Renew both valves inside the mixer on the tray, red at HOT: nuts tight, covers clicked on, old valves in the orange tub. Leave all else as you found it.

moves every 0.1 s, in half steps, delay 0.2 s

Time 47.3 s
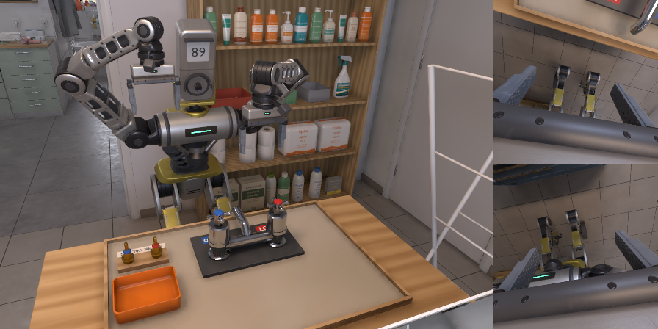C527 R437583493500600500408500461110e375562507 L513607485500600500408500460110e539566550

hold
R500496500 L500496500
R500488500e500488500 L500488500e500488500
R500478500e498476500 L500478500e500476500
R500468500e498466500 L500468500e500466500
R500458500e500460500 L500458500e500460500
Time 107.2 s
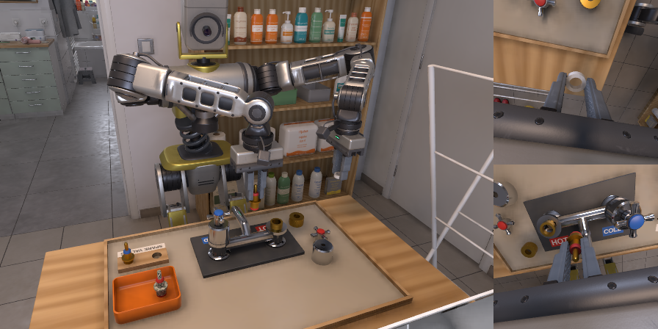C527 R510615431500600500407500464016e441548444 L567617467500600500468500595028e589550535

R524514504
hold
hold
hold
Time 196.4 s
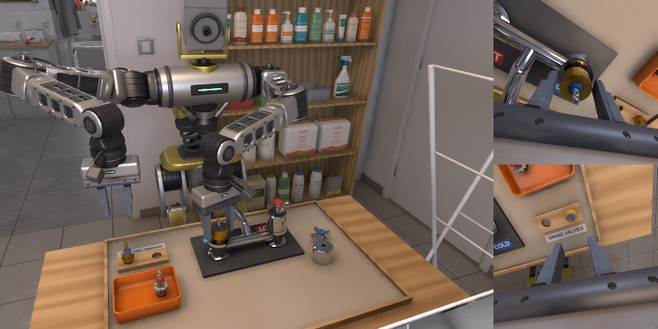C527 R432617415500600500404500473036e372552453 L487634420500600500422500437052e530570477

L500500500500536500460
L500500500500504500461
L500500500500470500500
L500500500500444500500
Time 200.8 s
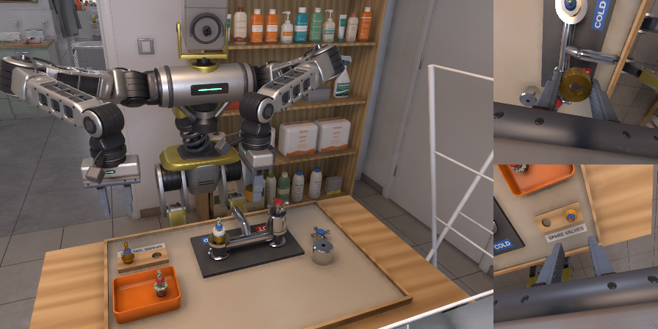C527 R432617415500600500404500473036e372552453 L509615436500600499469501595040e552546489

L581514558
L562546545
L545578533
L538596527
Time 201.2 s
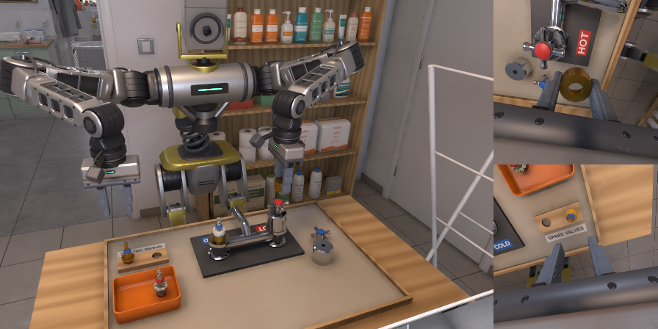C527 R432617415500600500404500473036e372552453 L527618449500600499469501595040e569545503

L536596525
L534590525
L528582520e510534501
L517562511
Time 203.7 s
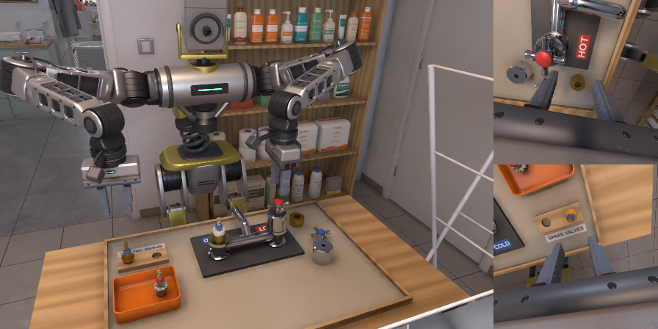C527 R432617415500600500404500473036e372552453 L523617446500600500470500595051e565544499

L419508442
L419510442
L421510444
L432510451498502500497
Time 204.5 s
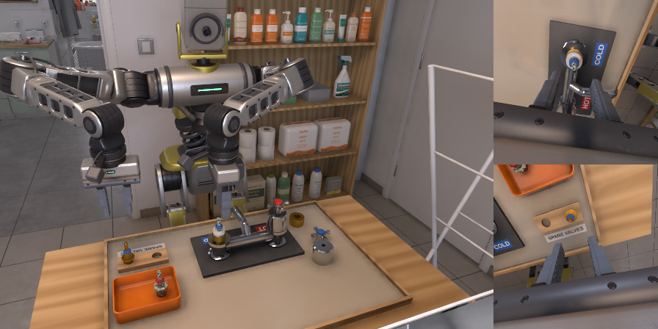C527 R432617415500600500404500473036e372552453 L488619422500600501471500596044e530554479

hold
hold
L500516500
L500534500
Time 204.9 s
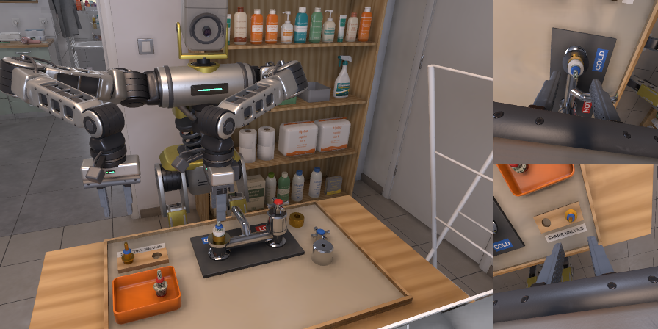C527 R432617415500600500404500473036e372552453 L487619420500600500471500596044e528555479

L500546500
L500546500
L500540500
L500530500
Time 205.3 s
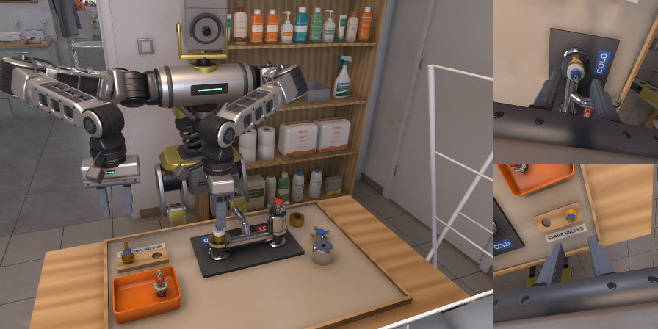C527 R432617415500600500404500473036e372552453 L487625420500600500471500596044e528558478

L500516500
hold
hold
L500500500500500500460
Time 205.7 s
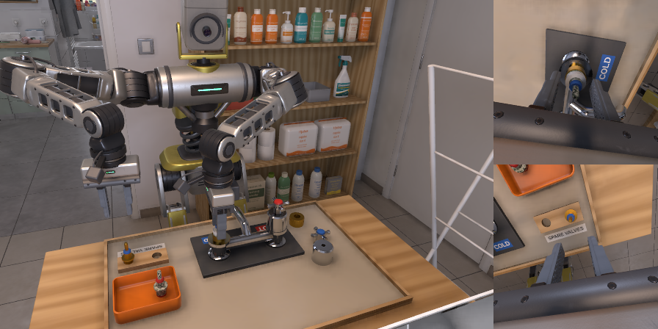C527 R432617415500600500404500473036e372552453 L487632420500600500471500596044e528561477

L500500500500500500460
L500500500500500500472
hold
hold
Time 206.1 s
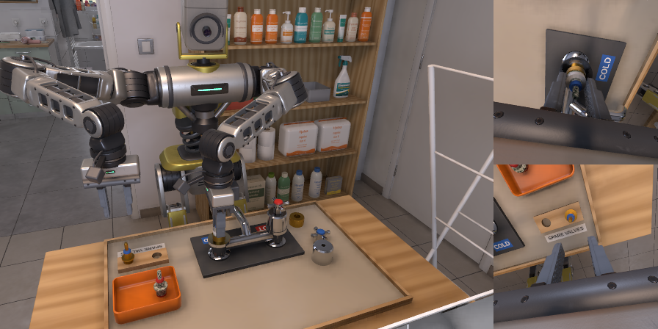C527 R432617415500600500404500473036e372552453 L487632420500600500471500596028e528561477

hold
L500476500
L502452502
L515432509
R504500500 L530428522
R522500502500498500500 L553450540
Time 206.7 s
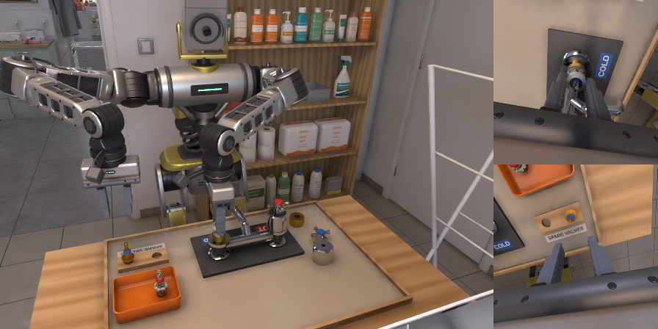C527 R432617415500600500404500473036e372552453 L487627420500600500471500596028e528558478

R546500504 L575480556
R573502506500498500500 L587494561
R591504509500496500500 L587496563
R601502510500496500500 L585498563
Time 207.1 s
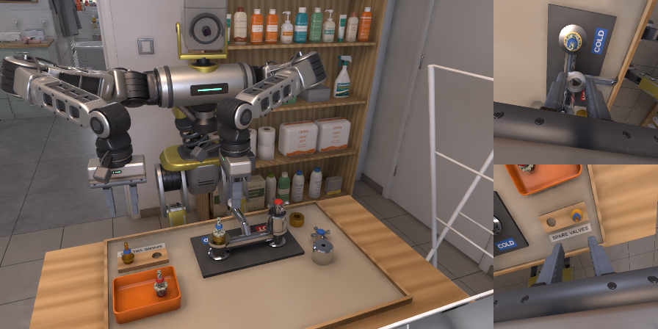C527 R435617415500600500404500472036e375551451 L496616427500600499471501596028e543549484

R603502512500496500500 L585500563e577482560
R603502512500496498500 L585504561
R601504510500496498500e589492481 L579506558
R599504510500496500500 L562510547
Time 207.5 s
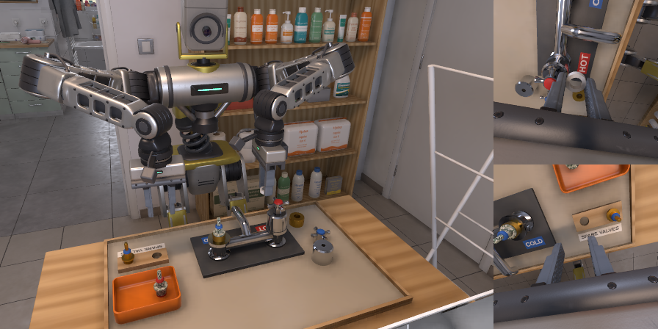C527 R458618417499600500405499469036e393548443 L517615442500600500471500596028e562544496

R595502509500494500500 L545510533
R577502508 L523506516
R553502506
R526500502 L498500500
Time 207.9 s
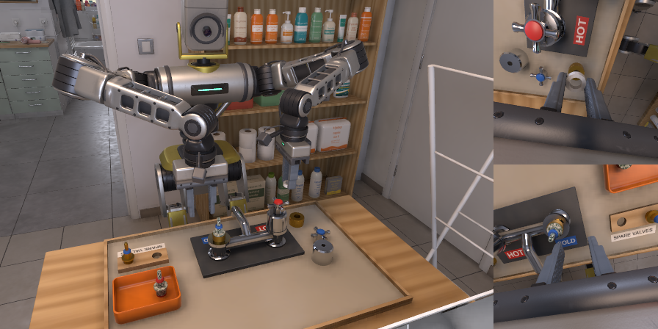C527 R477619419499600501406499466036e413548440 L530617452500600500471500596028e574545508

hold
R500500500
hold
R500502500
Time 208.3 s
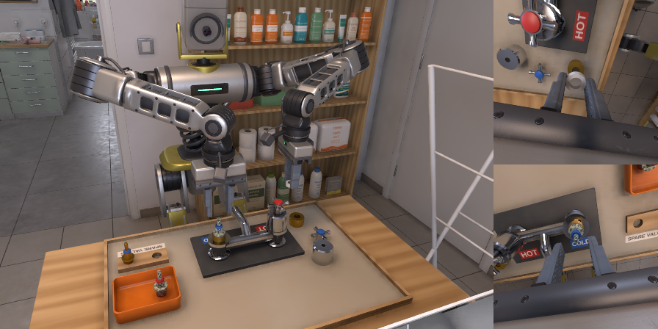C527 R487619420500600501406500465036e420549439 L532617453500600500471500596028e574545509

R500514498
R498530498
R498542500
R500544500
R500538500
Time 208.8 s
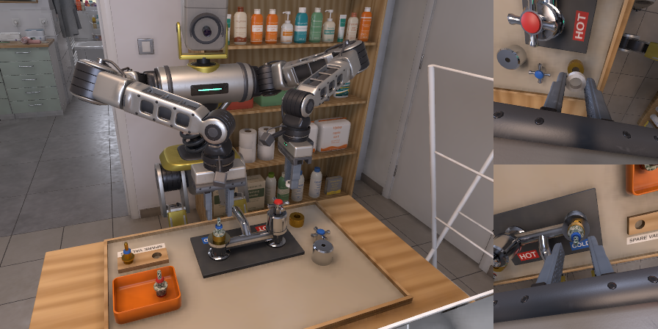C527 R487622420500600501406500465036e420550439 L532617453500600500471500596028e574545509

R500528500498498500500
R500516500
hold
hold
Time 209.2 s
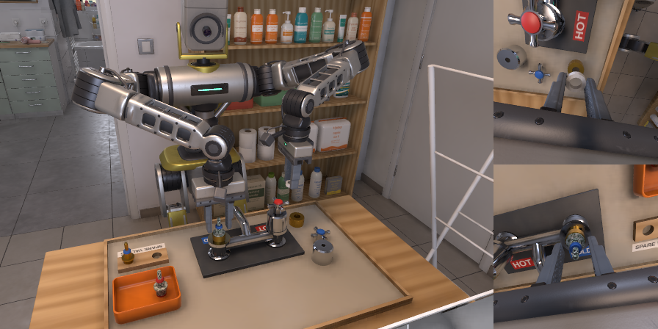C527 R487630420500600500406500465036e420554438 L532617453500600500471500596028e574545509

R500498500500500500464
hold
hold
hold
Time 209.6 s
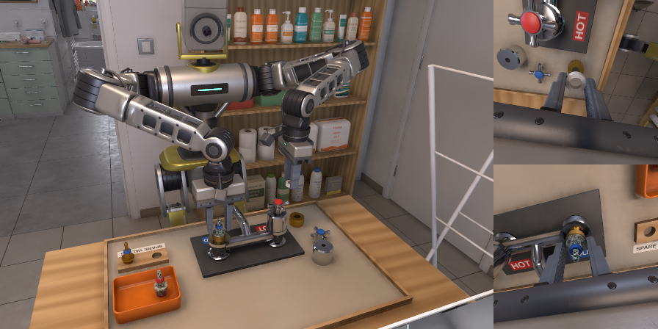C527 R487631420500600500407500464018e421555438 L532617453500600500471500596028e574545509

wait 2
R500478500e498482504
R496456496
R476454480500502500500
R453464458500506500500
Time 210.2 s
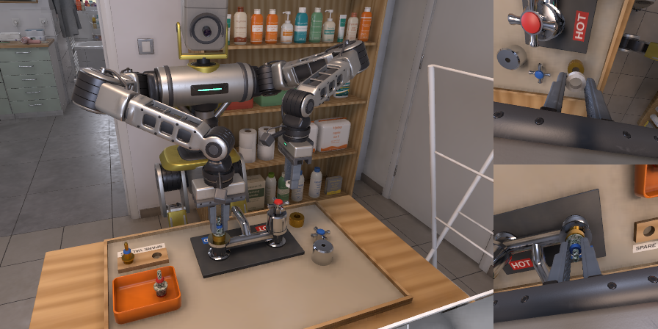C527 R487629420500600500407500464016e420553438 L532617453500600500471500596028e574545509

R435482443502506500500
R427498434500506500500
R422508432500508500500
R422508432500508500500e462510501
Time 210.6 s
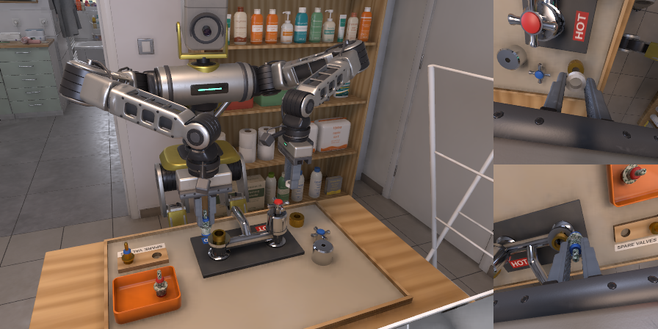C527 R478621412500600500406500467016e413551439 L532617453500600500471500596028e574545509

R422508432500506500500e468508503
R425508434498506500500
R427518436498508502500
R433528441500508502500
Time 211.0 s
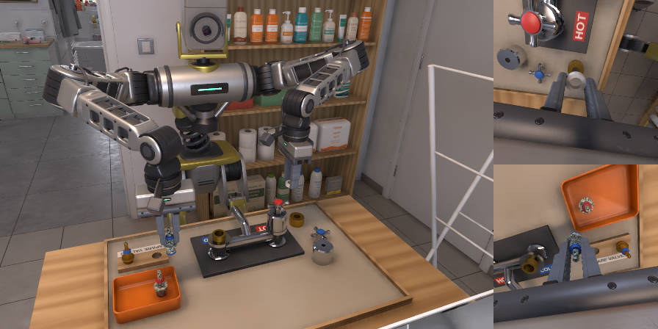C527 R461623397501600501404501472016e404553439 L532617453500600500471500596028e574545509

R450534456500504500500
R470532472
R487518487
R498506496
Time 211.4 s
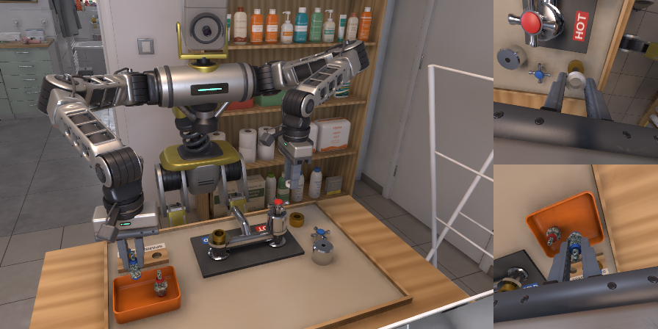C527 R447629385500600501403500477016e401559438 L532617453500600500471500596028e574545509

hold
R500500500500502500500
hold
R500498500500500500500
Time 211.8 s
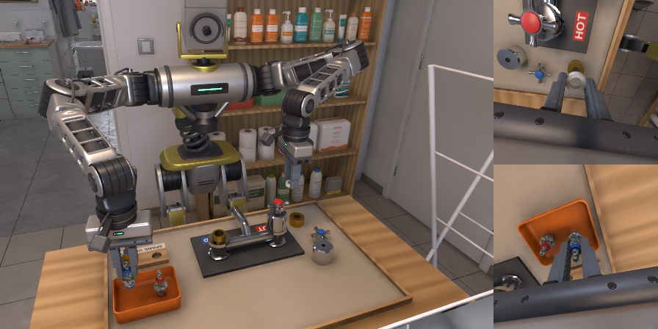C527 R445631383500600500403500477016e401561438 L532617453500600500471500596028e574545509

R500500502
R502512500
R500528500
R500540500
R500544500
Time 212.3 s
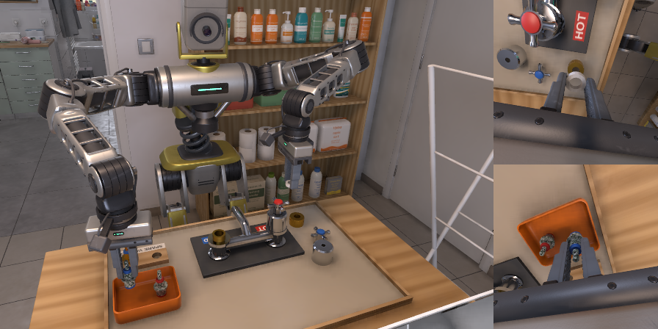C527 R445632383500600500403500477016e401561438 L532617453500600500471500596028e574545509

R500536500
R500526500
R500512500
hold
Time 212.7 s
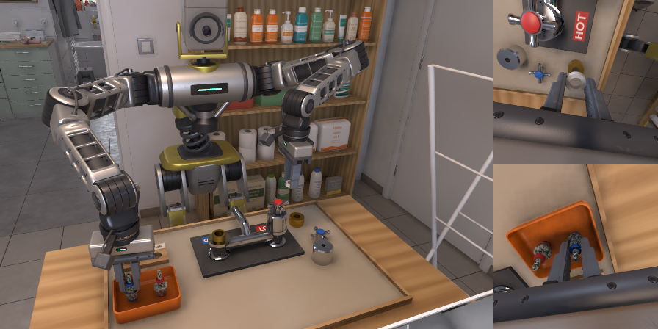C527 R445641383500600500403500477016e402565437 L532617453500600500471500596028e574545509

hold
R500502500500500500520
hold
hold
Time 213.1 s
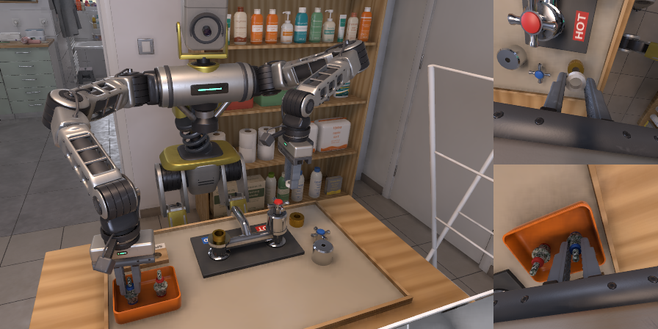C527 R445642383500600500403500477016e402566437 L532617453500600500471500596028e574545509

hold
R500488500
R500468500
R497448508
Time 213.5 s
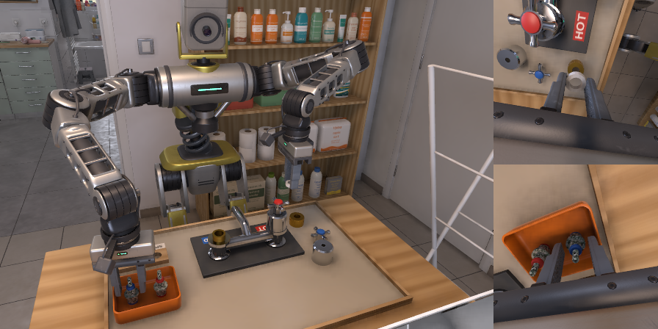C527 R445642383500600500403500477036e402566437 L532617453500600500471500596028e574545509

R492436523500498500500e469458512
R483448543500496500500e453458518
R471480568500492500500e432472525
R465502585502490500500e424486530
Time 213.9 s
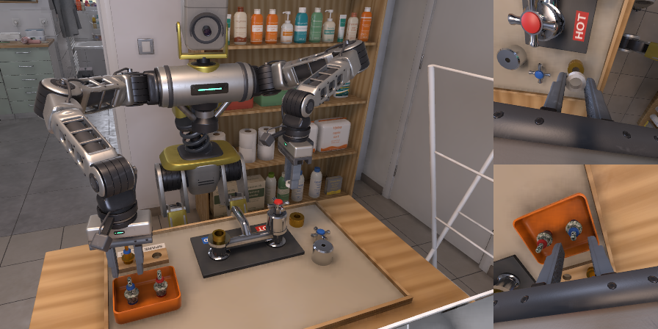C527 R444632385500600500403500477036e398560438 L532617453500600500471500596028e574545509

R465508589502490500500
R472508576500492500500
R478506558500494500500
R487504535
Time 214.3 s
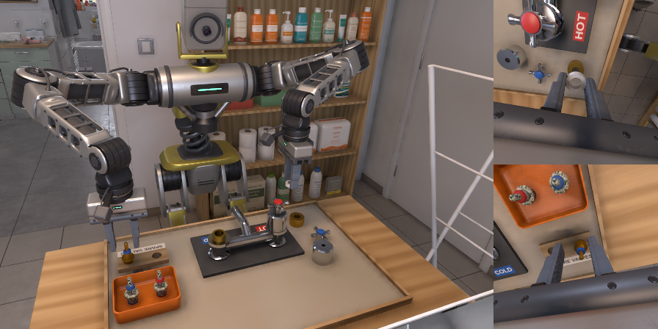C527 R437631404500600500405500470036e383556445 L532617453500600500471500596028e574545509

hold
R498500502
R500500500
hold
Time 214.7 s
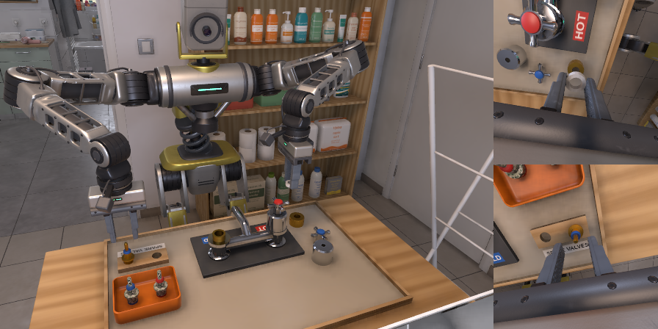C527 R434631411500600500405500468036e376557449 L532617453500600500471500596028e574545509

R500508500
R500522500
R500536500
R500544500
R500542500
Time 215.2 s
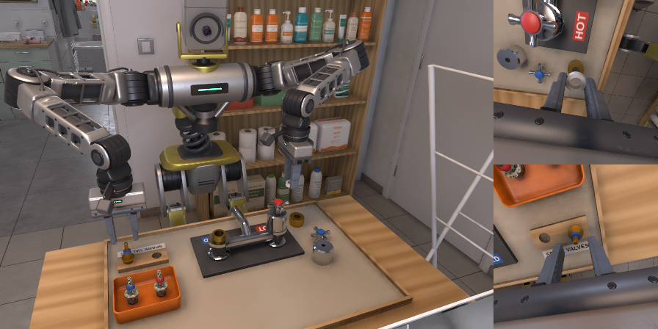C527 R434633411500600500405500468036e376558448 L532617453500600500471500596028e574545509

R500534500e504524494
R500522502
R498508500500500500500
R500500500
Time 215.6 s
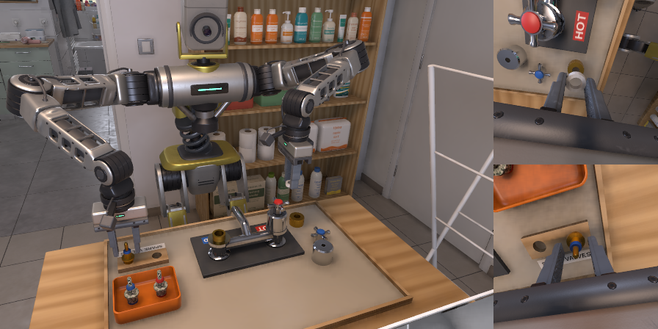C527 R434641411500600500405500468036e377562447 L532617453500600500471500596028e574545509

hold
R502500500500500500464
hold
R500500500
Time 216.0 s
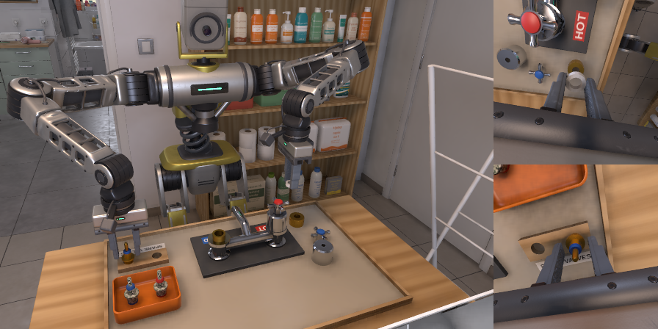C527 R434643411500600500405500468036e377563447 L532617453500600500471500596028e574545509

hold
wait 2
R500480500
R506460502
R531452506
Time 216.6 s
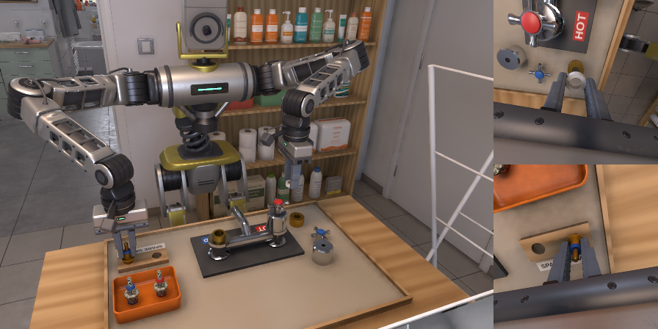C527 R434643411500600500405500468016e377563447 L532617453500600500471500596028e574545509

R559454509500498500500
R579462514
R589470515
R594474517500498500500e572476476
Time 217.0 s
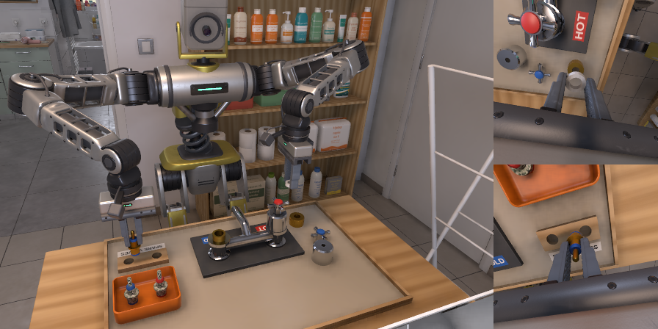C527 R441634412500600500406500467016e380559446 L532617453500600500471500596028e574545509

R592476517
R592474517500498500500
R592476517
R589478515
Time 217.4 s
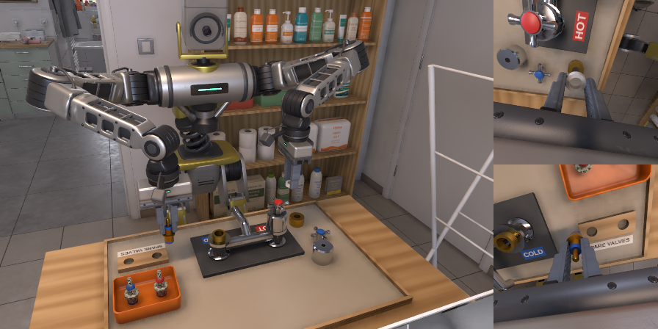C527 R461628415500600500406500466016e396555440 L532617453500600500471500596028e574545509

R585480515500498498500
R567484513
R547490508
R524494504
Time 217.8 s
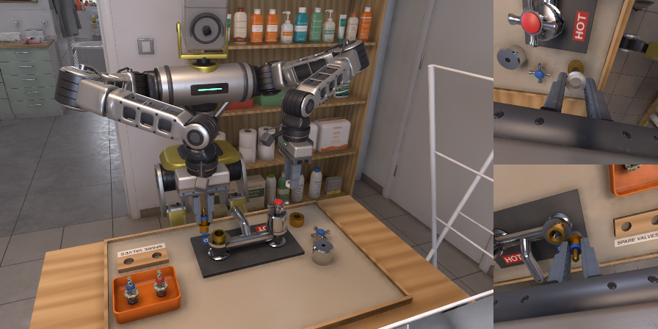C527 R478623419500600500406500465016e413553438 L532617453500600500471500596028e574545509

hold
hold
hold
hold
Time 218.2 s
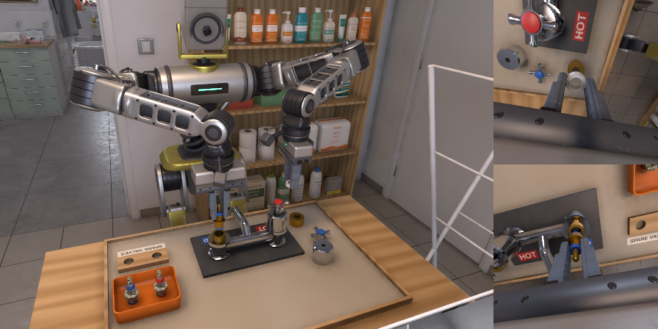C527 R487621420500600500406500465016e418553438 L532617453500600500471500596028e574545509

R500512500
R500526500e506508498
R500532500e508510497
R500528500e504510498
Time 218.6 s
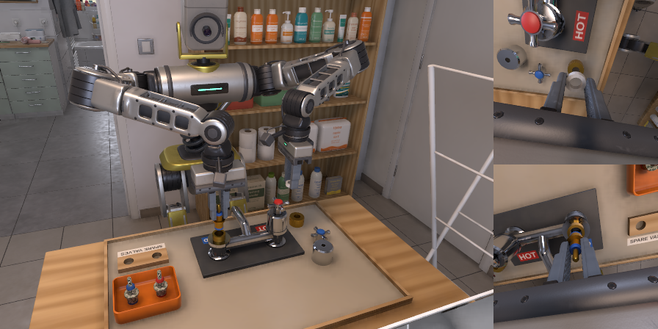C527 R487622420500600500406500465016e418554438 L532617453500600500471500596028e574545509

R500528500e504512498
R498526500
R500514500
hold
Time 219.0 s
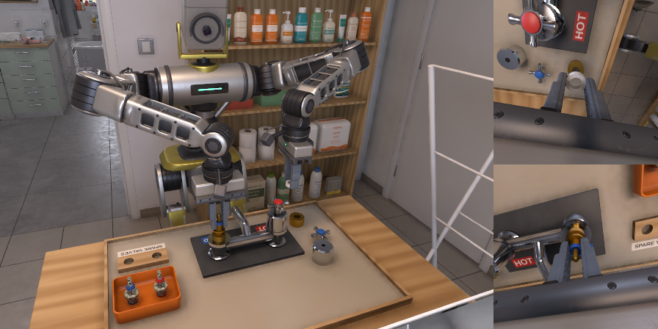C527 R487628420500600500406500465016e419556437 L532617453500600500471500596028e574545509

R500502500
hold
R500502500500500500520
hold
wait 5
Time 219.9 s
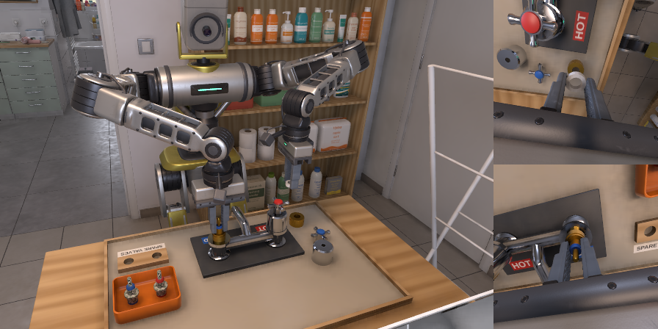C527 R487631420500600500406500465016e419557437 L532617453500600500471500596028e574545509

hold
R500496500
R500478500
R496454500
R482438497
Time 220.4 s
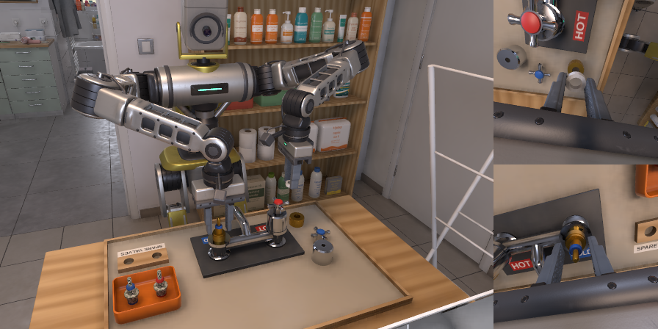C527 R487631420500600500406500465036e419557437 L532617453500600500471500596028e574545509

R459438495 L498498498
R429460494 L483494487
R407486491 L464490473
R395500490e411498515 L440492457
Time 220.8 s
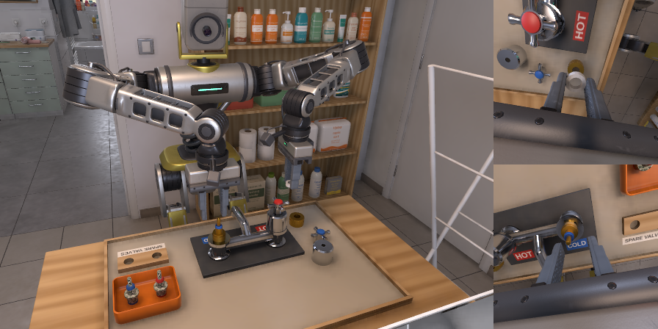C527 R483619420500600500406500465036e414551438 L532617453500600500471500596028e574545509

R395502490e410496523 L425494446
R397500490e412506527 L419496440
R397500490e414514531 L417500438
R399500490e418516535 L417506438
